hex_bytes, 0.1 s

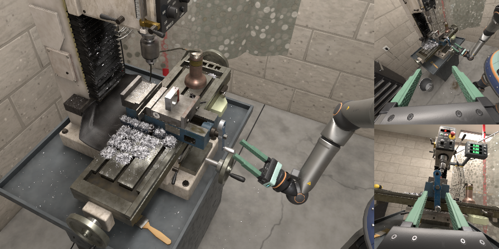R 167 818 659, -79 -50 36, 45 -7 89, 46. L 210 453 136, -38 55 75, 92 21 32, 80. Camera 1755, 0 73 68, 100 -1 0

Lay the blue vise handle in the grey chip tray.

8008008008008008006B3800800800800800800000
